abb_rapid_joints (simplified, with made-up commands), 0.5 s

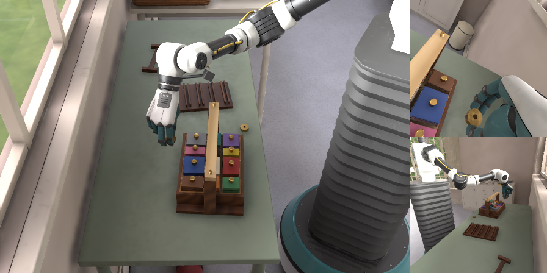R joints 22 46 75 58 -67 -27, 507 -518 158, 0 -1 -100, 97 25 0, 22, tips 15 25 124, 24 63 125, 7 62 125, -9 40 58, -21 40 53. Torso joints 427. Base. Camera 1230 3 1030, -62 -35 -70, -49 87 0
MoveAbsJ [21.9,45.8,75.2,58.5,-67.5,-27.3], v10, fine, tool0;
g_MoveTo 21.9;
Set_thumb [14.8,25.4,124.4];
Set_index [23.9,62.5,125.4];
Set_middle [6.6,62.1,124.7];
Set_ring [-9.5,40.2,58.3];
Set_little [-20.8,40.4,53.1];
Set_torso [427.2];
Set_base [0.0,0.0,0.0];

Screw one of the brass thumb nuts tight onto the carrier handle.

MoveAbsJ [33.4,39.0,74.8,60.2,-84.3,-43.2], v200, fine, tool0;
g_MoveTo 7.3;
Set_thumb [14.7,31.9,123.4];
Set_index [23.2,58.5,123.7];
Set_middle [6.6,59.6,124.2];
Set_ring [-10.4,42.4,56.5];
Set_little [-20.9,40.8,51.2];
